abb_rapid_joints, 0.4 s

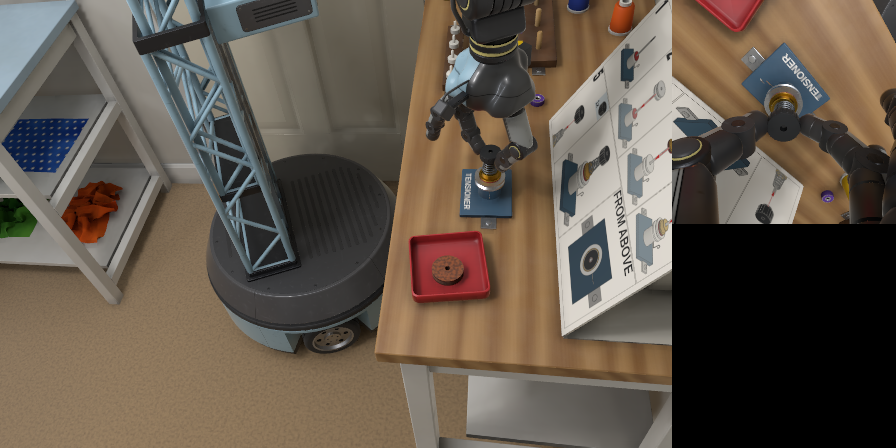R joints 35 38 -37 108 32 45 157, 340 -565 101, 0 0 -100, -38 92 0, 26, tips 0 -26 176, 30 95 177, 0 23 178, -30 95 175. Torso joints 524. Camera 74 -1185 767, 1 65 -76, 96 -22 -17
MoveAbsJ [35.3,37.6,-37.2,108.2,31.8,44.7,157.3], vmax, fine, tool0;
g_MoveTo 25.9;
Set_thumb [0.0,-26.1,175.6];
Set_index [30.3,94.7,176.6];
Set_middle [0.0,23.1,178.1];
Set_ring [-30.3,95.3,175.5];
Set_torso [524.0];

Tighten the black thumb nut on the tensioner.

MoveAbsJ [35.8,37.4,-36.5,108.1,31.1,44.6,154.8], vmax, fine, tool0;
g_MoveTo 27.4;
Set_thumb [0.0,-27.1,175.6];
Set_index [30.3,95.4,176.1];
Set_middle [0.0,24.2,178.1];
Set_ring [-30.3,94.8,175.0];
